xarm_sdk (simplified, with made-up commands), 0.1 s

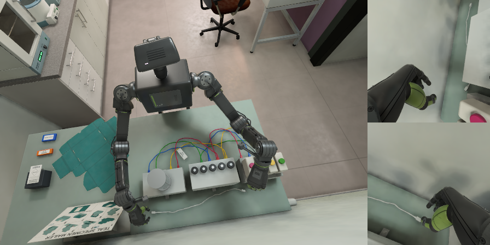R 650 -199 126, -7 27 -96, 100 -4 -9, 14, tips 15 27 124, 15 67 126, 7 43 74, -10 40 66, -21 39 59. L 583 365 282, 21 28 -94, -77 64 2, 14, tips 15 -27 124, 16 -67 125, 7 -44 74, -10 -40 66, -21 -39 60. Base. Camera 626 80 1175, -42 -1 -91, 14 99 -7
right.set_servo_cartesian([650.2, -198.8, 125.7, -174.9, -15.1, 86.6])
right.set_gripper_position(120)
right.move_thumb(15.3, 26.7, 124.4)
right.move_index(15.1, 67.0, 125.9)
right.move_middle(6.6, 43.3, 73.8)
right.move_ring(-9.6, 40.1, 66.0)
right.move_little(-20.9, 39.5, 59.4)
left.set_servo_cartesian([582.9, 365.4, 282.4, 178.8, 20.6, -130.1])
left.set_gripper_position(124)
left.move_thumb(15.1, -26.6, 124.3)
left.move_index(15.5, -67.3, 125.2)
left.move_middle(6.6, -43.9, 73.8)
left.move_ring(-9.8, -40.1, 66.0)
left.move_little(-21.2, -38.7, 59.7)
base.move(0.0, 0.0, 0.0)

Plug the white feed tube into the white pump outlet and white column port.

right.set_servo_cartesian([648.8, -200.7, 77.5, -175.0, -15.0, 86.2])
right.move_thumb(15.4, 26.8, 124.4)
right.move_index(15.0, 66.7, 125.9)
right.move_middle(6.5, 43.5, 73.3)
right.move_little(-20.6, 39.5, 59.5)
left.set_servo_cartesian([582.8, 365.3, 282.4, 178.9, 20.6, -130.1])
left.move_thumb(15.5, -26.4, 124.4)
left.move_index(15.4, -66.9, 125.1)
left.move_middle(6.6, -44.0, 74.0)
left.move_ring(-9.9, -40.1, 65.9)
left.move_little(-20.9, -38.7, 59.7)
base.move(-0.1, 0.0, 0.0)
